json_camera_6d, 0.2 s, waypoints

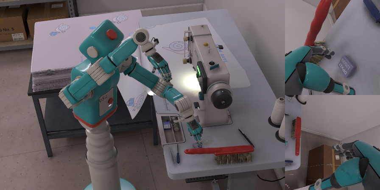R 71 -75 1635, 6 79 61, 77 36 -53, 63, tips 10 -8 81, 14 69 82, 3 70 83, -8 70 80, -19 69 68. L 224 189 1873, 21 72 66, -43 -54 73, 60, tips 10 5 82, 16 -65 83, 4 -66 83, -6 -26 41, -14 -25 37. Camera 2114, -6 -78 -62
{"right": {"position": [0.071, -0.075, 1.635], "rotation": [0.632, -0.505, 0.588, 0.773, 0.355, -0.526], "gripper": 0.063, "thumb": [0.010, -0.008, 0.081], "index": [0.014, 0.069, 0.082], "middle": [0.003, 0.070, 0.083], "ring": [-0.008, 0.070, 0.080], "little": [-0.019, 0.069, 0.068]}, "left": {"position": [0.224, 0.189, 1.873], "rotation": [-0.879, 0.436, -0.191, -0.425, -0.540, 0.727], "gripper": 0.060, "thumb": [0.010, 0.005, 0.082], "index": [0.016, -0.065, 0.083], "middle": [0.004, -0.066, 0.083], "ring": [-0.006, -0.026, 0.041], "little": [-0.014, -0.025, 0.037]}}

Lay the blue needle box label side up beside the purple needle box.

{"right": {"position": [0.071, -0.075, 1.635], "rotation": [0.632, -0.505, 0.588, 0.773, 0.355, -0.526], "gripper": 0.063, "thumb": [0.010, -0.008, 0.081], "index": [0.014, 0.069, 0.082], "middle": [0.003, 0.070, 0.083], "ring": [-0.008, 0.070, 0.080], "little": [-0.019, 0.069, 0.068]}, "left": {"position": [0.198, 0.168, 1.893], "rotation": [-0.909, 0.394, -0.137, -0.352, -0.552, 0.755], "gripper": 0.060, "thumb": [0.010, 0.005, 0.082], "index": [0.016, -0.065, 0.083], "middle": [0.004, -0.066, 0.083], "ring": [-0.006, -0.026, 0.043], "little": [-0.014, -0.025, 0.038]}}
